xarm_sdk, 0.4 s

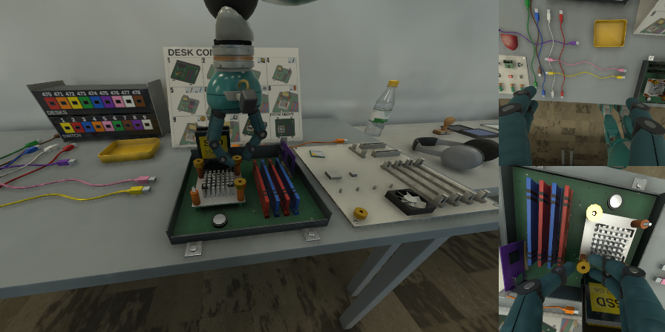R 484 -30 74, 1 0 -100, -22 98 0, 19, tips 0 -19 145, 12 18 146, -12 18 147. L 511 371 313, 0 1 -100, 0 -100 -1, 126, tips 0 75 145, 12 -74 147, -12 -74 147. Base. Head -8 33. Camera 196 -13 235, 83 -12 -54, -14 -99 0
right.set_servo_cartesian([484.2, -30.4, 74.0, -179.9, 0.4, -167.4])
right.set_gripper_position(130)
right.move_thumb(0.0, -18.6, 145.4)
right.move_index(11.5, 17.5, 146.1)
right.move_middle(-11.5, 18.0, 146.7)
left.set_servo_cartesian([511.2, 371.5, 313.2, -179.7, -0.1, -0.1])
left.set_gripper_position(850)
left.move_thumb(0.0, 75.1, 145.4)
left.move_index(11.5, -74.1, 146.5)
left.move_middle(-11.5, -74.1, 146.5)
base.move(0.0, 0.0, 0.0)
head.move(-8.1, 32.9)

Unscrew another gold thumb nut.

right.set_servo_cartesian([483.3, -30.7, 73.3, -179.9, 0.8, -196.1])
right.set_gripper_position(65)
right.move_thumb(0.0, -14.6, 145.4)
right.move_index(11.5, 14.5, 146.1)
right.move_middle(-11.5, 13.0, 146.7)
left.set_servo_cartesian([511.2, 371.5, 313.1, -179.7, -0.1, -0.1])
base.move(0.0, -0.1, 0.0)
